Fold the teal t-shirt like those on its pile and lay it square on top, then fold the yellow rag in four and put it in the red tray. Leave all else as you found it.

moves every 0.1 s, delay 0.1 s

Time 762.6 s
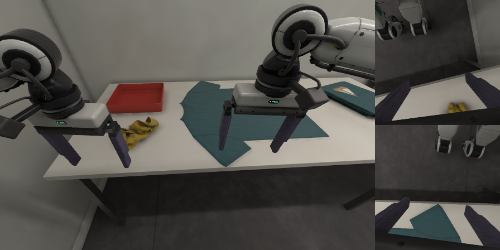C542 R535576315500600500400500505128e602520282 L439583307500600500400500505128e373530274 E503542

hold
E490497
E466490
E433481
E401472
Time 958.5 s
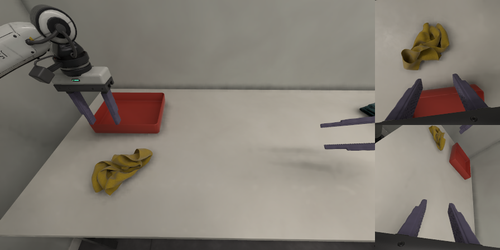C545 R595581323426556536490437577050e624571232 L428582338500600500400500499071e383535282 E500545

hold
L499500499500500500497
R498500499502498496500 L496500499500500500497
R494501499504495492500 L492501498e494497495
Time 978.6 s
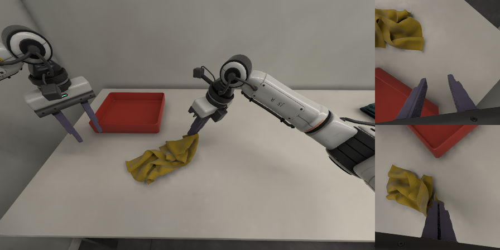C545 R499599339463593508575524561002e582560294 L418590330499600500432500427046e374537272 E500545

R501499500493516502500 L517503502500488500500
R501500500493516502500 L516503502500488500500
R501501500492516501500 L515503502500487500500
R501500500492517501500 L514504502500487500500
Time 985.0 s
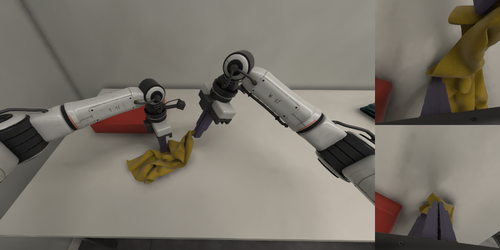C545 R503599338466594500533512406002e579564294 L472623339502600496546495411000e410554296 E500545

hold
hold
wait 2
L499500500501500501500
L498497500
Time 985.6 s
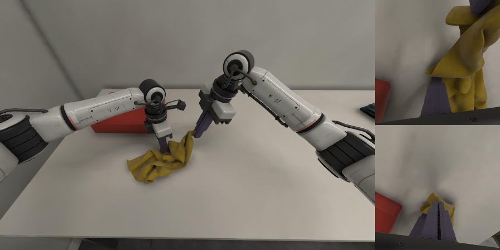C545 R503599338466594500533512406002e579564294 L472623338502600496546496411000e410554296 E500545

L497494499502500501500
L496491499502500501500
L495489500502500501500
L495488500502500501515
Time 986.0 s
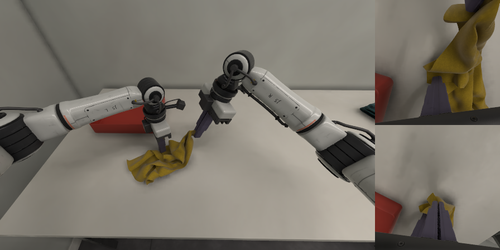C545 R503599338466594500533512406002e579564294 L470620338500600499546499411000e408552296 E500545

L494488499
L494488498500500500529
L494487498
L493486499500500500536
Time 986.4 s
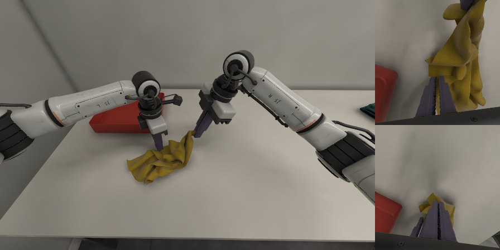C545 R503599338466594500533512406002e579564294 L467614337500600500546500411039e405550295 E500545

L494489499
L496493498
L498496499
hold
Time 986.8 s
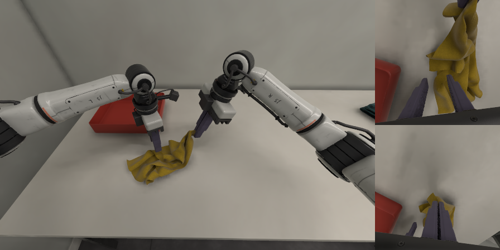C545 R503599338466594500533512406002e579564294 L465611337500600500546500411044e403548295 E500545

hold
hold
R499496500500501501500 L497498500500502496503
R498492500499502502500 L492495499501504493504
R496486499499502503500 L484491497501505492500
